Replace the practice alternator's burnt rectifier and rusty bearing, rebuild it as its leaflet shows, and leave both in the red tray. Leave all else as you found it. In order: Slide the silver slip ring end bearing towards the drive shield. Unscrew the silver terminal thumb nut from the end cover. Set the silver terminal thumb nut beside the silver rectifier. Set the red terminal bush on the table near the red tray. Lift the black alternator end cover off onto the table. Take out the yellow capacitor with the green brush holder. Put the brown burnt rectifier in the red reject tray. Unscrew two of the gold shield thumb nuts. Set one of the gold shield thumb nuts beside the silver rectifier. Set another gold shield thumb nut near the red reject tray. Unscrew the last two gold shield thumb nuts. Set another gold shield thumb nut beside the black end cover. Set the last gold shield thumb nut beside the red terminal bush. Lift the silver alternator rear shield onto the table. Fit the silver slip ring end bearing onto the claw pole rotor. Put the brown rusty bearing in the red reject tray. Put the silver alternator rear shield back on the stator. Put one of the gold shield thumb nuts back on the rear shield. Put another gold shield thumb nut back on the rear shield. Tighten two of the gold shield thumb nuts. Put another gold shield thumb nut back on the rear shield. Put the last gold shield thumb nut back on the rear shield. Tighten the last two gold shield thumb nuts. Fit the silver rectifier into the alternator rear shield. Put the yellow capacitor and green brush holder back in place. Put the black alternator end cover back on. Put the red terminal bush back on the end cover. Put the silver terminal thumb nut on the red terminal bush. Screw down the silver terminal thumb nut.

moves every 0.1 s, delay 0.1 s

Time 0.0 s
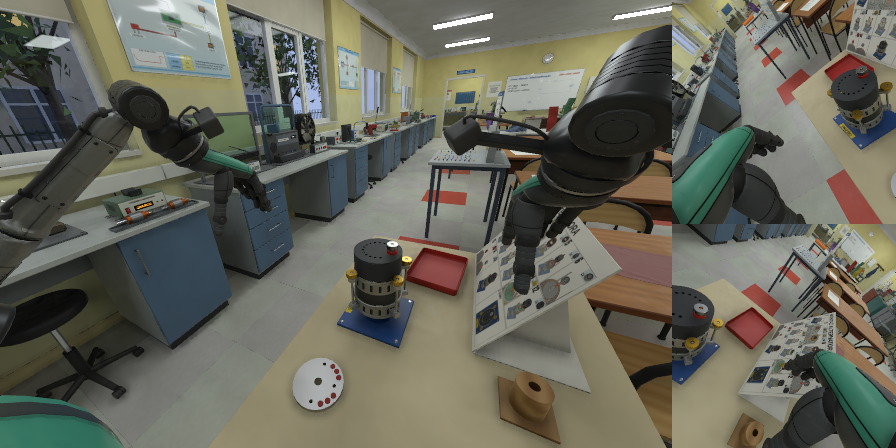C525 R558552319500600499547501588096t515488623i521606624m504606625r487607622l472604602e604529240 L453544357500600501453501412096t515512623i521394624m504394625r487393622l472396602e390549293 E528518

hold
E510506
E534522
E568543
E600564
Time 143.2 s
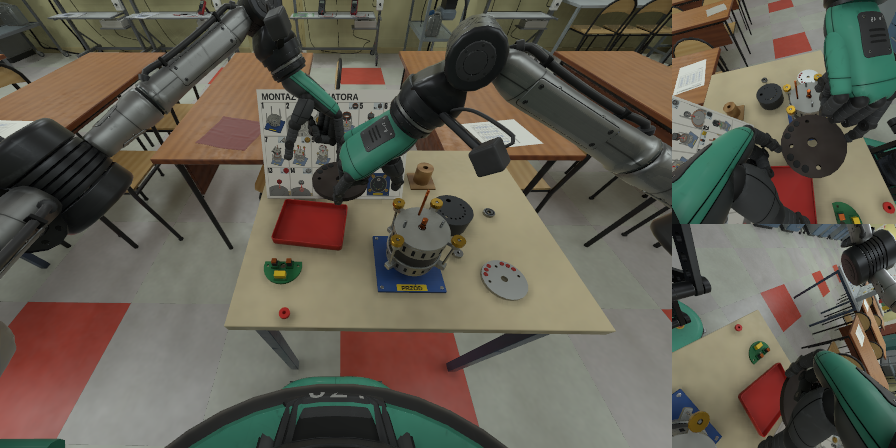C551 R512573322509595529403515481058t514497625i515596625m506544575r490540566l479539560e600550284 L489570347484591461406474477059t515503625i514402626m507457574r490460566l478461560e423545300 E500548

Li505506501
hold
Li505506501
Li505506501
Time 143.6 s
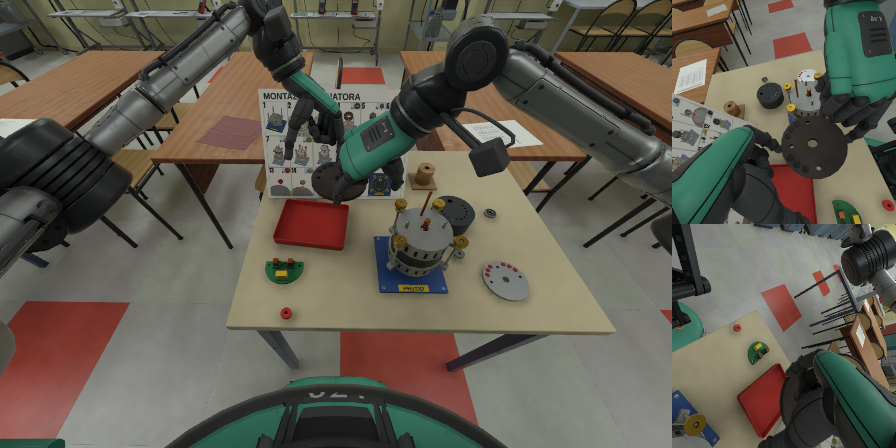C551 R512573322509595529403515480059t514497625i515598625m506544575r490540566l479539560e602550283 L489570347485591461406475477058t515503625i514403625m507457574r490460566l478461560e425545299 E500548

hold
hold
Ri496495501
hold
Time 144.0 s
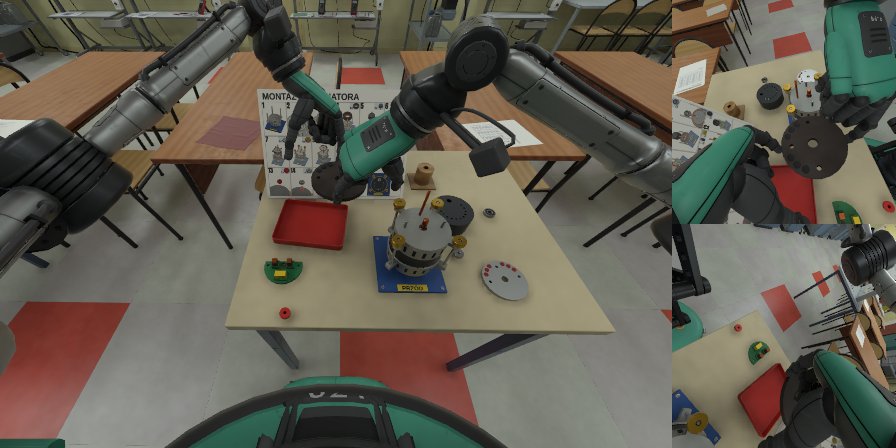C551 R512573322509595529403515480059t514497625i515598625m506544575r490540566l479539560e602550283 L489570347485591461406474477058t515503625i515404625m507457574r490460566l478461560e425545299 E500548

Ri496494501
Li505505502
Ri496495500
hold
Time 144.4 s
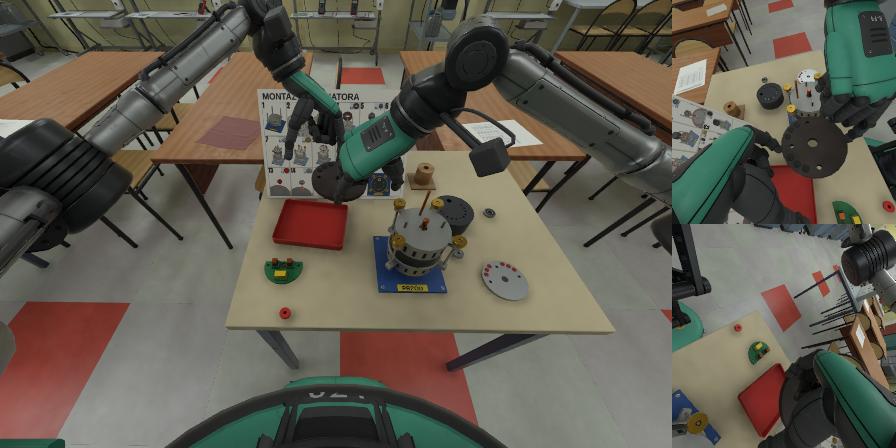C551 R512573322509595529403515480058t514497625i515596626m506544575r490540566l479539560e602550283 L489570347485591461406474477058t515503625i515403625m507457574r490460566l478461560e425545299 E500548

hold
hold
R498499509501498500500 L495499499500498500500
R495499515501493499500 L488499501501494501500
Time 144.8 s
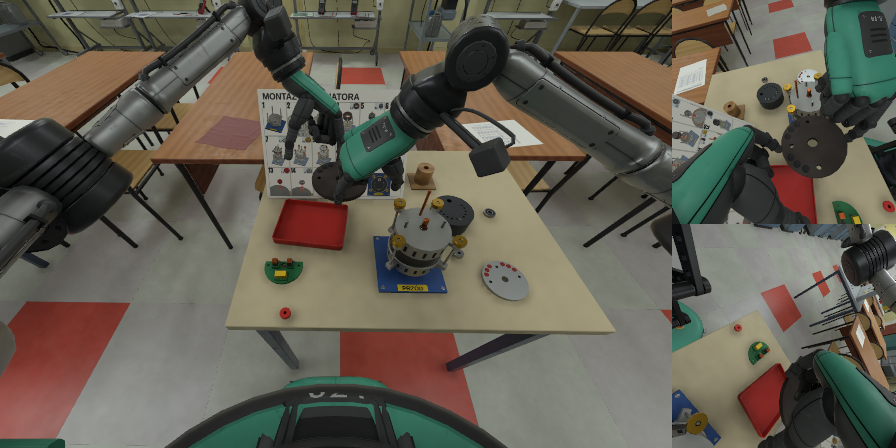C551 R512573322509595529403515480058t514497625i515596626m506544575r490540566l479539560e602550283 L489570347485591461406474476058t515503625i515403625m507457574r490460566l478461560e425545299 E500548

R492498519502490498500i496496500 L483499502501490501500i506506501
R490498523502488498500 L480500503500487501500
R489498525502486499500i496496500 L479500504500486502500
R489499525502486499500 L480499504501486502500
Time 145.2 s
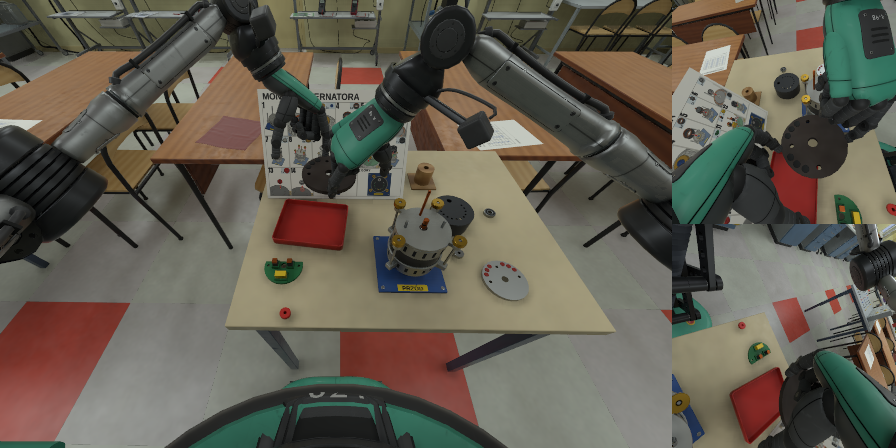C551 R508573329506595531409518462059t514497625i515597625m506544575r490540566l479539560e595550288 L482570349491592461413473458058t515503625i515402625m507457574r490460566l478461560e418546297 E500548

R489500525503486499500 L482500503501486502500
R488501525503486499500 L482502503500486501500
R488504524503485499500 L483506502500486501500i505507502
R488507524503486499500 L485509501500486501500
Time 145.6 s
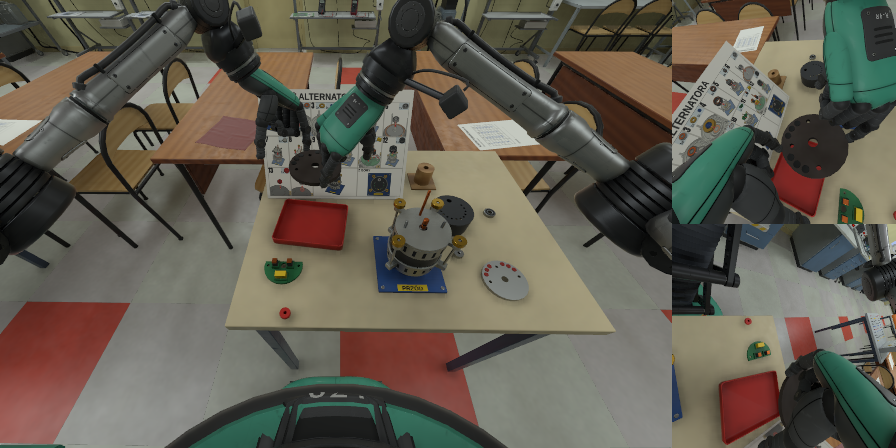C551 R503573339500594533421520442059t514497625i515597625m506544575r490540566l479539560e585549294 L473570352497592461426472438058t515503625i516403625m507457574r490460566l478461560e410546293 E500548

R488514522503488499500 L487515501500488502500
R489520520503489500500 L489520501500490502500i504507502
R490526518503491500500 L491527500500492501500
R491531515503494500500 L494532500500493501500e492509492
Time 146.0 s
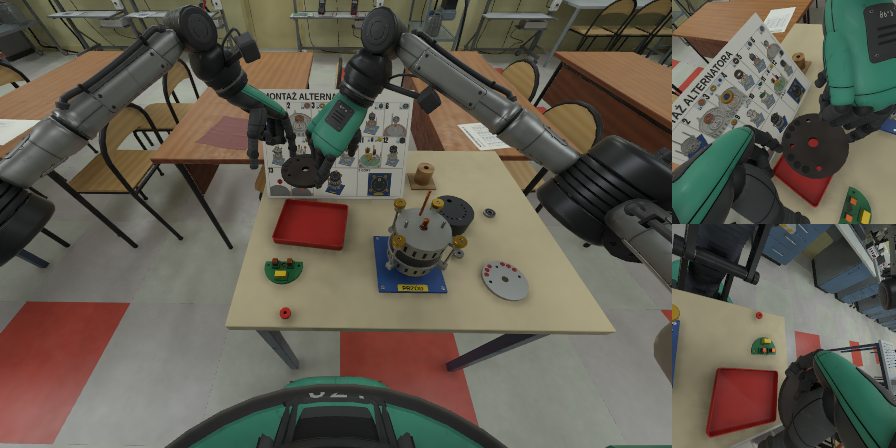C551 R499581347494594535435523427059t514497625i515597625m506544575r490540566l479539560e576549298 L467578354502593463441471425058t515503625i515403626m507457574r490460566l478461560e404549289 E500548

R492534512503495500500 L496535499499495502500
R493534510503495500500 L498535498499496501500
R494535509502495500500i495494500 L499536497500496501500
R494534509503496500500e490508500 L499536497500496501500
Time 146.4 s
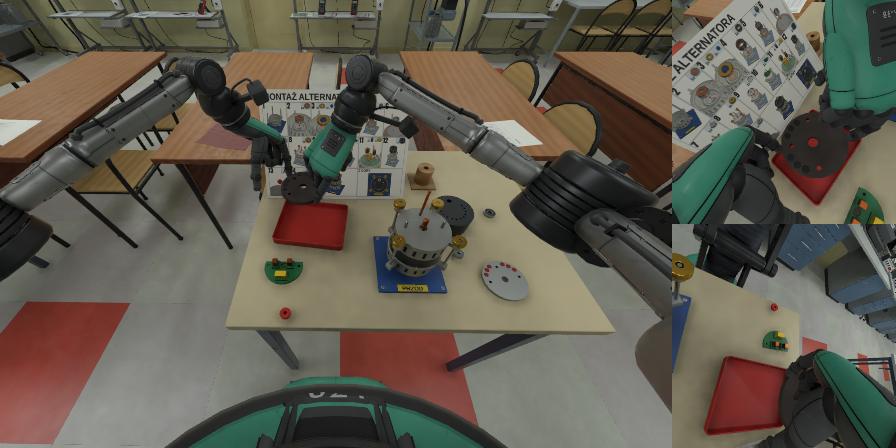C551 R496596351492593536444525421059t514497625i515597625m506544575r490540566l479539560e570553299 L464593355504593463450470419058t515503625i515403626m507457574r490460566l478461560e402553286 E500548

R493534509503496500500 L499536498500496501500
R493533509503496500500 L500535498500496501500i505507501
R493531509503496500500 L500533497499496501500
R494526508503497500500 L501528497499497501500
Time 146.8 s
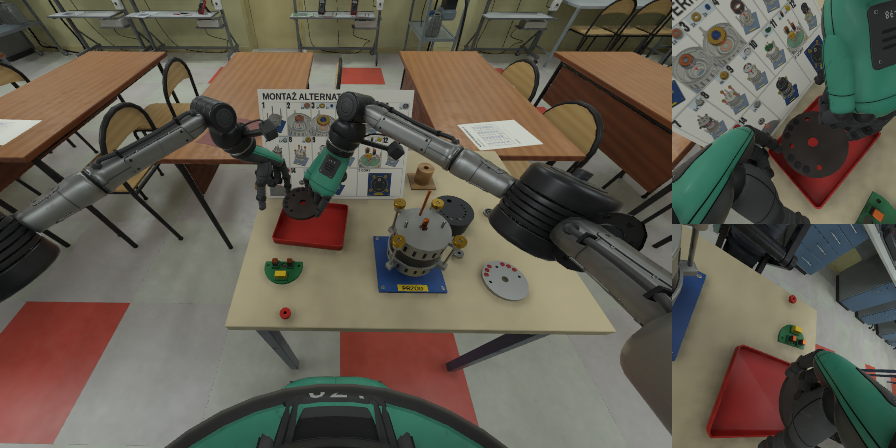C551 R494611354490592537451528418058t514497625i515597625m506544575r490540566l479539560e564557298 L462608356504593464459469415058t515503625i515404626m507457574r490460566l478461560e401558283 E500548

R495515505 L503517497
hold
R497499502501501502500i494495501
hold
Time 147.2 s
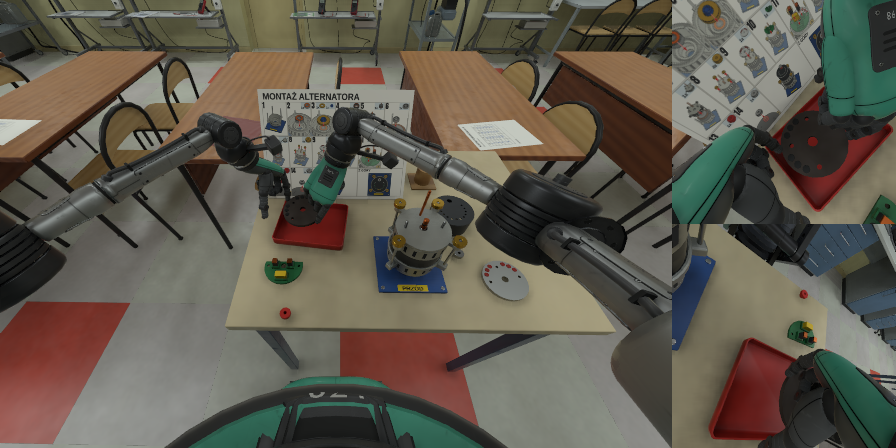C551 R493617356490592538454529416059t514497625i515597625m506544575r490540566l479539560e561559298 L461613356504593464462468413058t515503625i515404625m507457574r490460566l478461560e402561282 E500548

R497498502
hold
R497498502501502501500 Li504506502
Ri495494500
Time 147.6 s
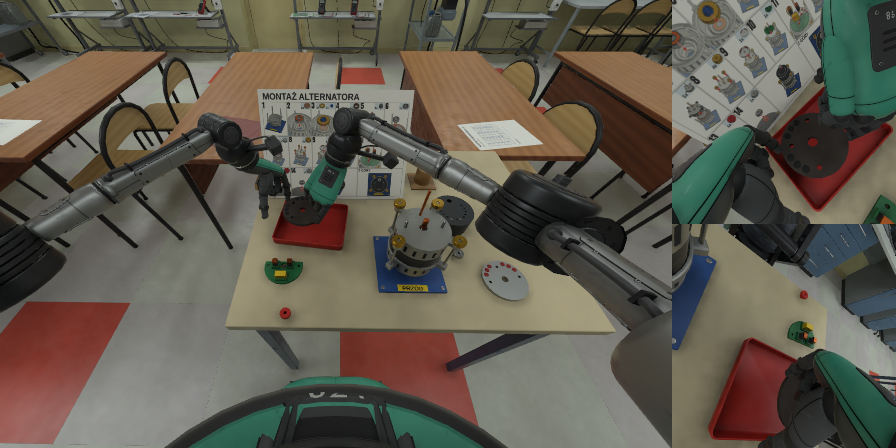C551 R493617356489592538454529416059t514497625i515597626m506544575r490540566l479539560e560559298 L461614356504593464462468413058t515503625i515404625m507457574r490460566l478461560e401561282 E500548

hold
R497499502i495494499 L504502497
R496505503501502499500 L503510498499502497500
R495511503500502496500 L502519499499502495500i505507501
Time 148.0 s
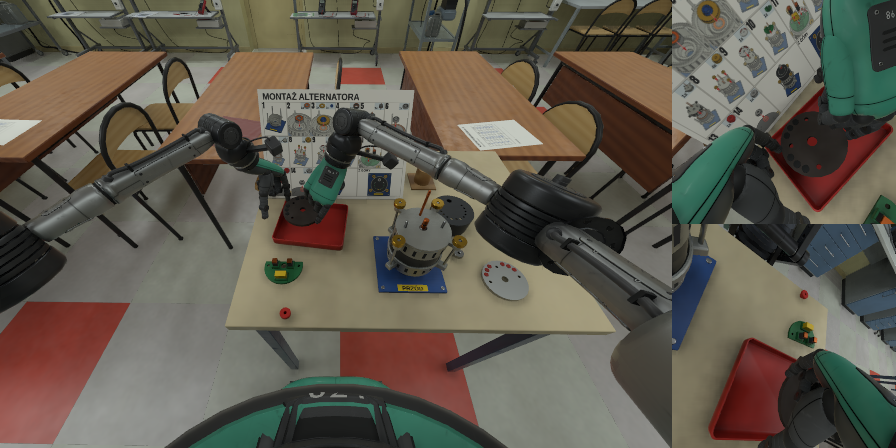C551 R493617356490592538454529416058t514497625i515596625m506544575r490540566l479539560e560559298 L461614356505593464462468413058t515503625i514403626m507457574r490460566l478461560e401561282 E500548

R495514503500502496500 L502522499498502494500e502507498
R495515503500502497500i495496500 L502521499498502495500
R496516502 L503519498499502496500i505506501
R497514502 L504517497i506505501
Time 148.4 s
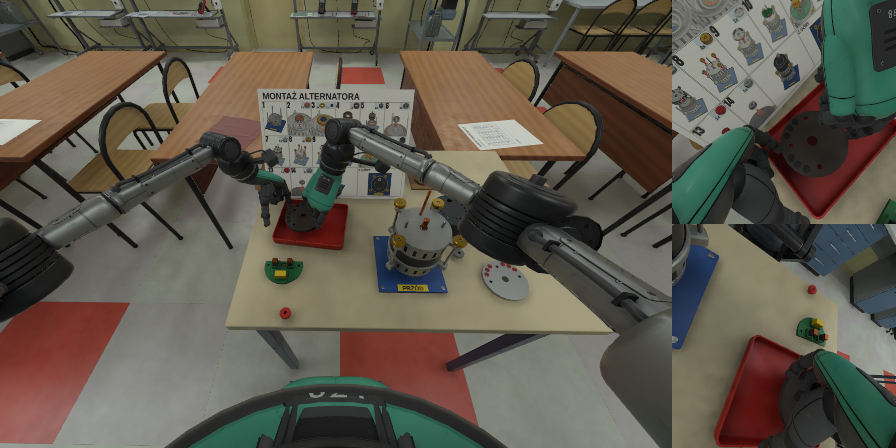C551 R493624356496593536456531416058t514497625i515596625m506544575r490540566l479539560e555560298 L461623357510592463460469414058t515503625i515404625m507457574r490460566l478461560e402564281 E500548

R498511502 L505513497500502499500
R497507501 L505508497
R497505501 L504506497i505505502
R496504502 L504505497
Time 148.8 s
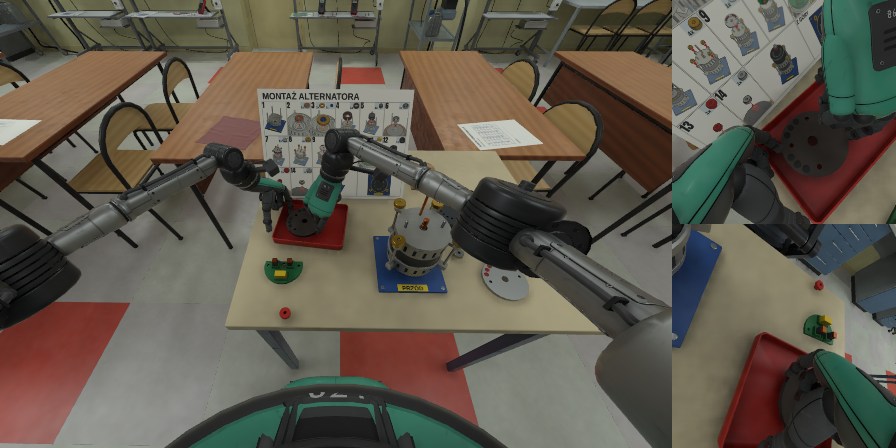C551 R493629356496593536455531416058t514497625i515597625m506544575r490540566l479539560e552561297 L461628357511592463460470414058t515503625i515403625m507457574r490460566l478461560e403566281 E500548

Ri495496501
hold
hold
hold
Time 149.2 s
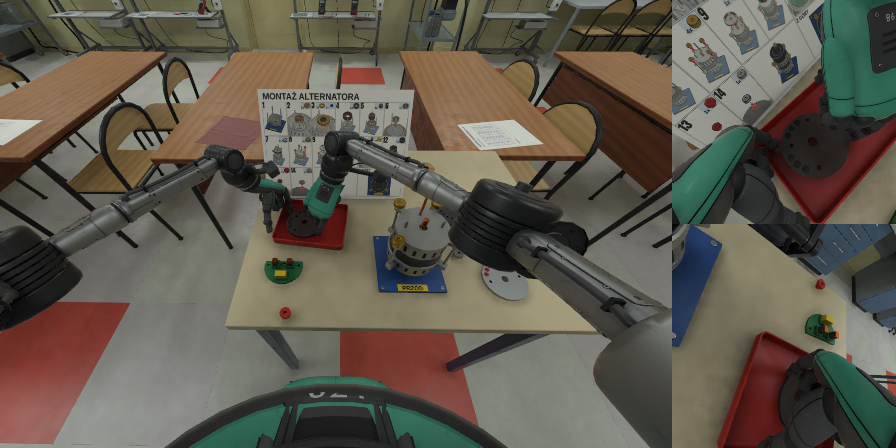C551 R493630356496593536456531416059t514497625i515598626m506544575r490540566l479539560e552562297 L461629357511592463460470413058t515503625i515403626m507457574r490460566l478461560e403566281 E500548

R499499500i496494500 L502502498
R501498498 L500501500
R502496498501501501500 L499499501
R502493498 L499494501i502505501
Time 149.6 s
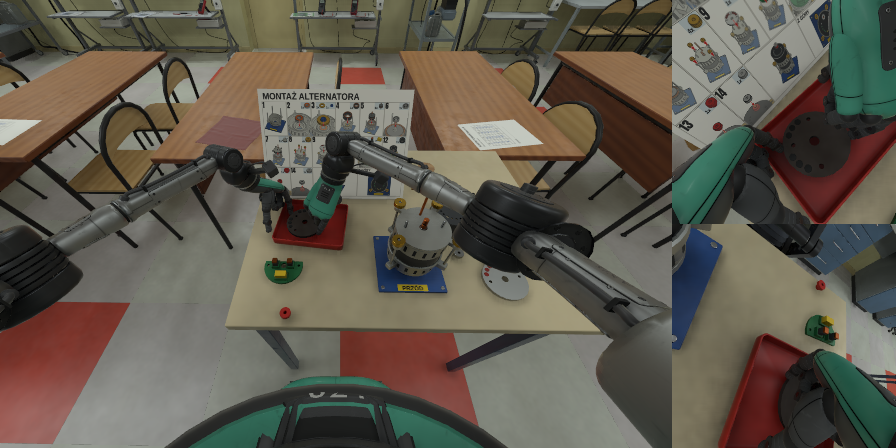C551 R493629356496593537455531416057t514497625i513594626m506544575r490540566l479539560e553562297 L460629357511592463459470414057t515503625i518404626m507457574r490460566l478461560e404566281 E500548

R501483499i498499500 L500482501
R500473500i499500500e510488504 L500471500i501501500
R501467499i502503500 L498465498500501500500i497496499
R502464498500502500500i503504500 L497463495501503500500i496495499
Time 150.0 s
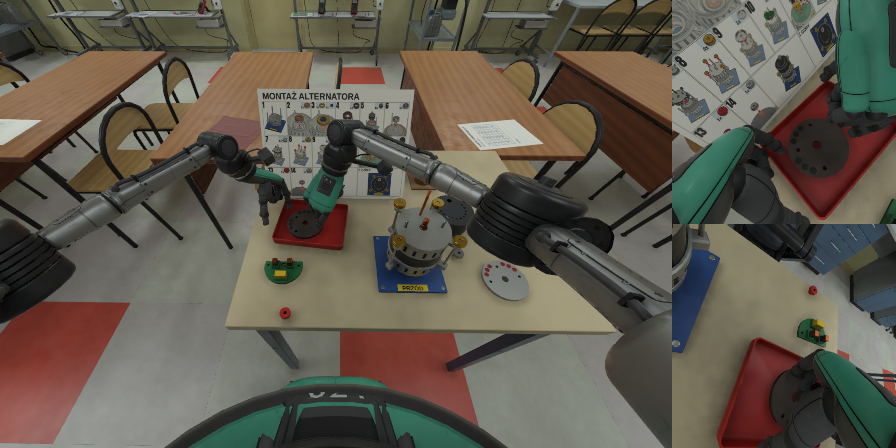C551 R494621355496593538455532417057t514497625i511593626m506544575r490540566l479539560e557560298 L460620357511592463458470414056t515503625i519408627m507457574r490460566l478461560e403564282 E500548

R505467498498508502500i503503500 L494461488505508500500
R507471497497514503500 L491460481509513500500
R509471497497517503500 L489459477511515500500e472483479
R509469496497518503500 L488458476511515499500e473481478
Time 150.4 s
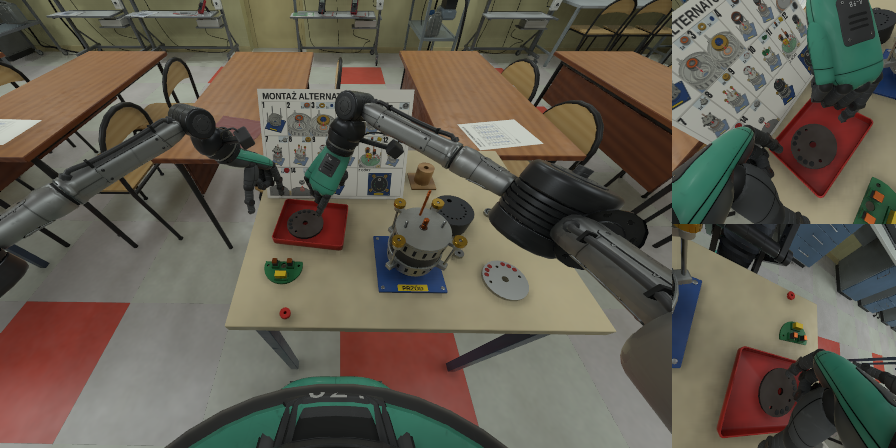C551 R496607354499593536442528423058t514497625i515597626m506544575r490540566l479539560e564556299 L457603352506595471447478418058t515503625i515403626m507457574r490460566l478461560e395559277 E500548

R510469496496518503500 L487457476511515499500
R510470496496517503500 L487458476510515500500
R510469496496517504500 L487458476510515500500
R510469496496518504500 L488459476510515500500
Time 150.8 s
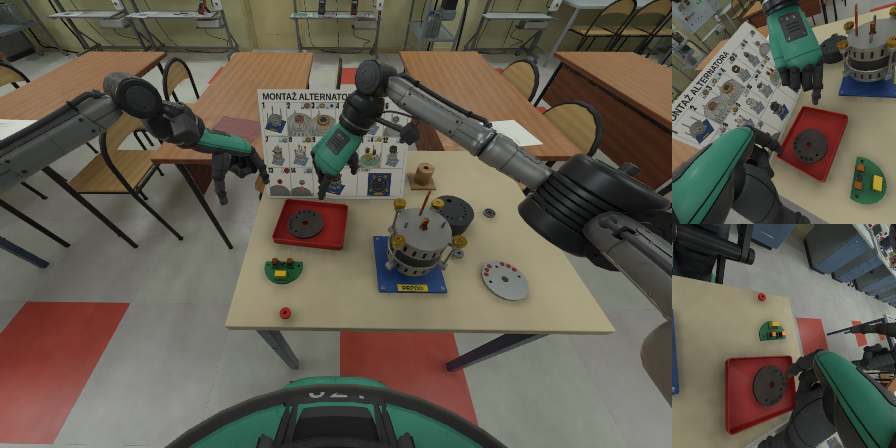C551 R501594353503595530423522440058t514497625i515597626m506544575r490540566l479539560e572554298 L451585342501599487430492429058t515503625i515403626m507457574r490460566l478461560e384551268 E500548

R512470496496518503500 L489464479509514500500
R513472495497518503500e520491495 L491471484507511499500
R515476494497518503500e523492493 L495483491504506499500
R518480493496517503500
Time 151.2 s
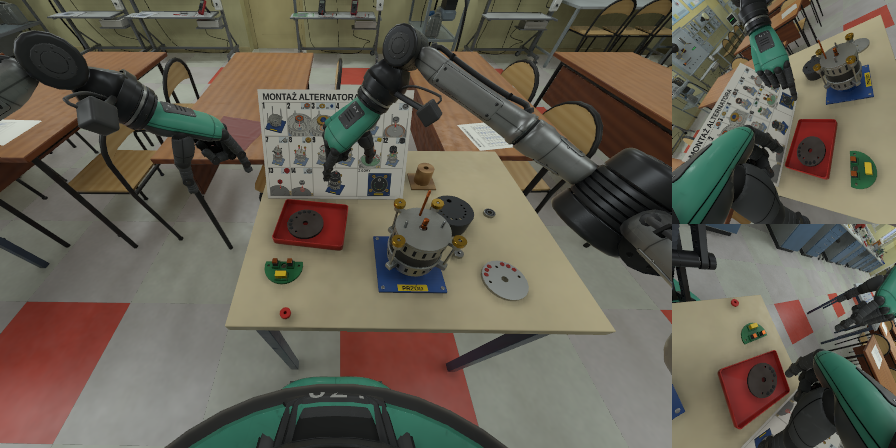C551 R506582350506597524408515463058t514497625i515597626m506544575r490540566l479539560e581551296 L447571334500600500418500442058t515503625i515403626m507457574r490460566l478461560e378545258 E500548

R521485492496517503500
R523489492497518504500
R526493490496518504500
R529495489496517503500
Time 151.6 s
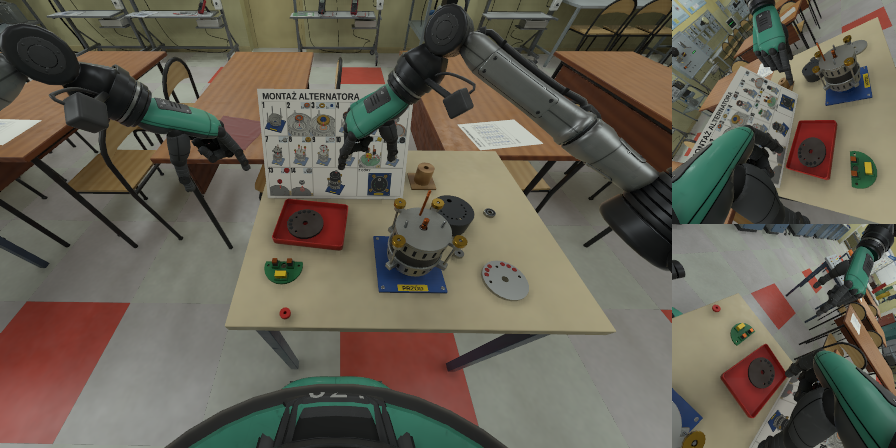C551 R515575346507598518401509488058t514497625i515597626m506544575r490540566l479539560e592550291 L447571334500600500418500443058t515503625i515403626m507457574r490460566l478461560e377544257 E500548

R530497488496517503500
R530497488496518503500
R530498488496518503500
R530498488497517503500
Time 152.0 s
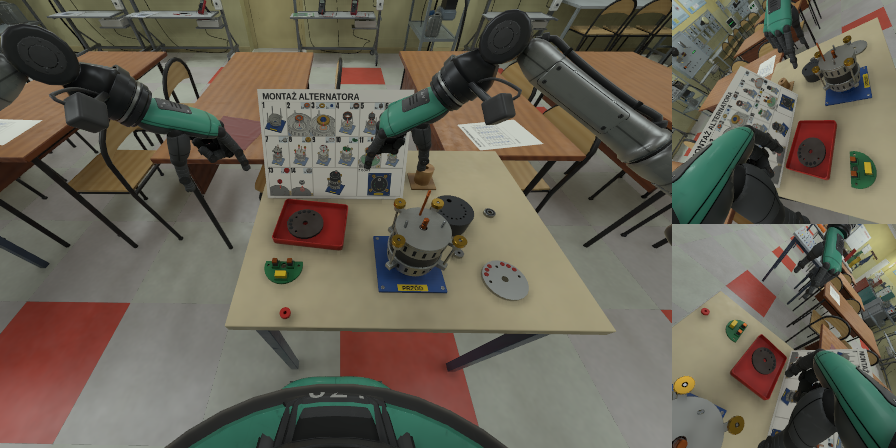C551 R528574341506599510401504515058t514497625i515597626m506544575r490540566l479539560e604551281 L447571334500600500418500443058t515503625i515403626m507457574r490460566l478461560e377544257 E500548

R530498488497517503500
R531498488496517503500
R531498488496518503500e523488468
R530498489496517503500
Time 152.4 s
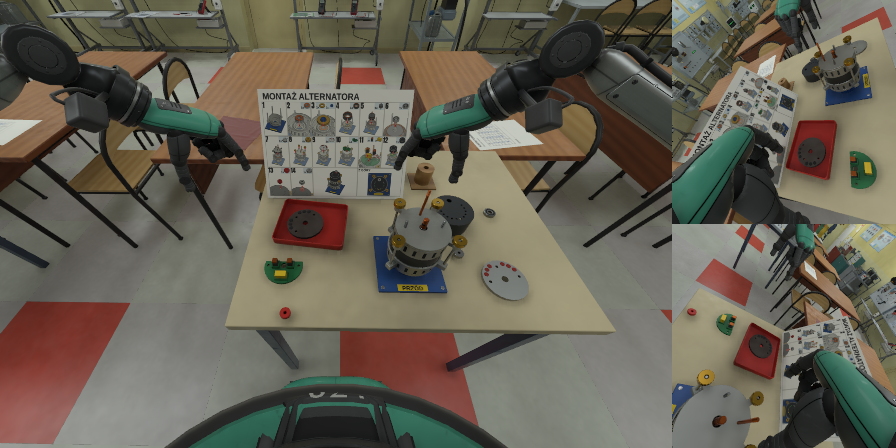C551 R542573336503600504408501540058t514497625i515597626m506544575r490540566l479539560e615549268 L447571334501600500418500443058t515503625i515403626m507457574r490460566l478461560e377544257 E500548

R526498490497515503500
R520498492498512502500
R511499495498506501500
R504500498499502500500
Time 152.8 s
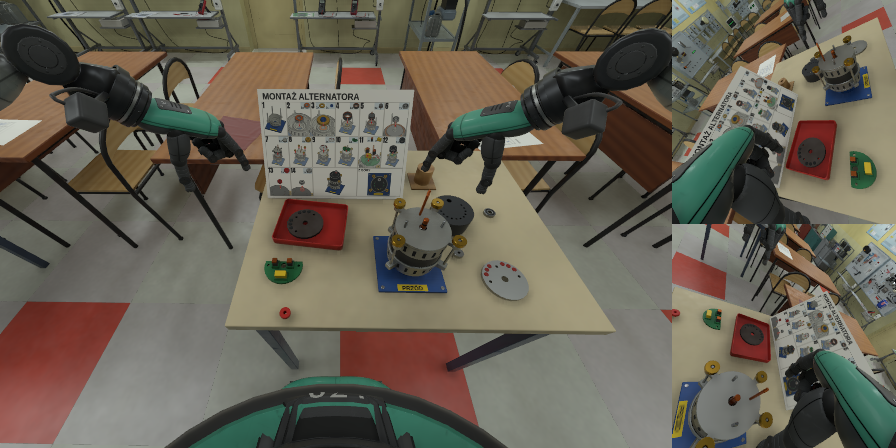C551 R551573332500600500418500558058t514497625i515597626m506544575r490540566l479539560e622543256 L447571334500600500418500443058t515503625i515403626m507457574r490460566l478461560e377544257 E500548

hold
hold
hold
R500499500 B499495500
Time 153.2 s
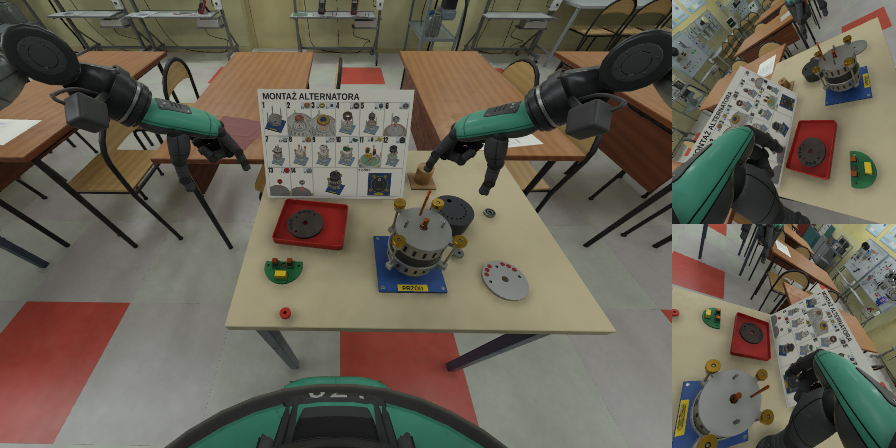C551 R552573331500600500419500558058t514497625i515597626m506544575r490540566l479539560e623543255 L447571334500600500418500443058t515503625i515403626m507457574r490460566l478461560e377544257 E500548

B498485500
B496474500
B495466500
B493459500
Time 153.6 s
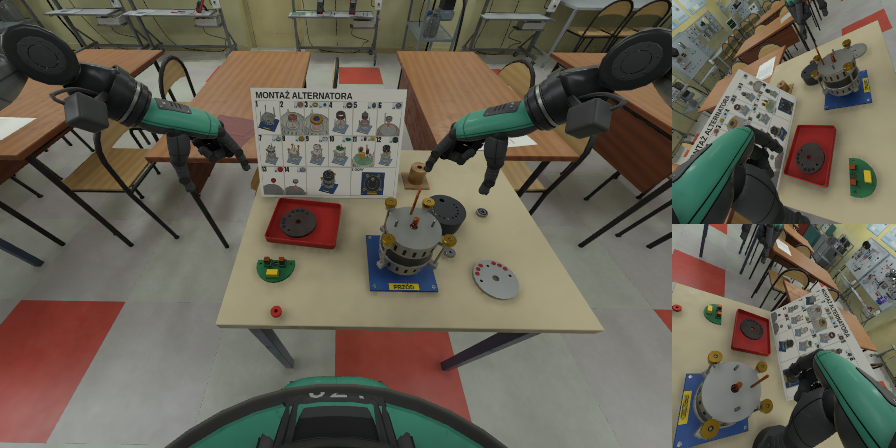C551 R552572331500600500419501558058t514497625i515597626m506544575r490540566l479539560e622543255 L447571334501600500418501443058t515503625i515403626m507457574r490460566l478461560e377544257 E500548

B493454499
B492451499
B493452500
B493456500
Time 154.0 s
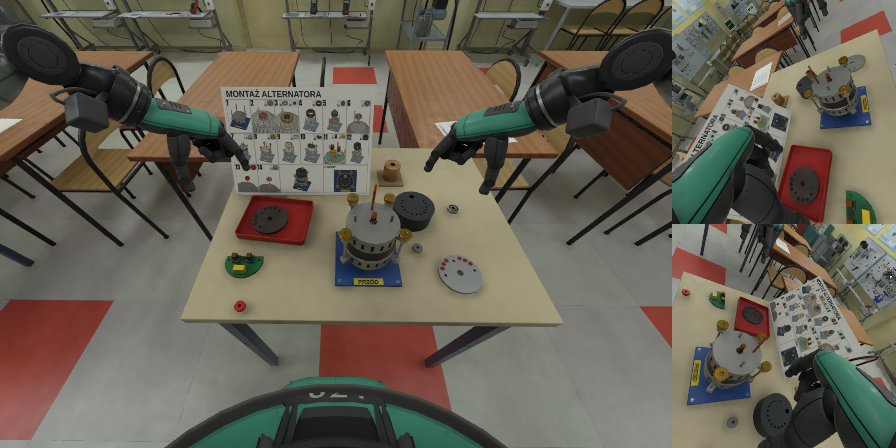C551 R552573332500600500419500558058t514497625i515597626m506544575r490540566l479539560e620543255 L447571334500600500418500443058t515503625i515403626m507457574r490460566l478461560e374544258 E500548

B494461500
B495469500
B497478500
B498489499
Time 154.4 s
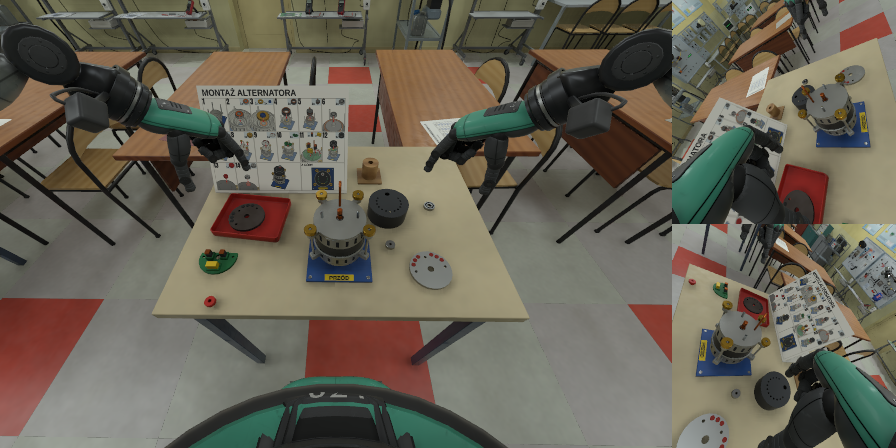C551 R552573332499600500419500558058t514497625i515597626m506544575r490540566l479539560e620543255 L446571334500600500418500443058t515503625i515403626m507457574r490460566l478461560e375544258 E500548

hold
hold
hold
hold
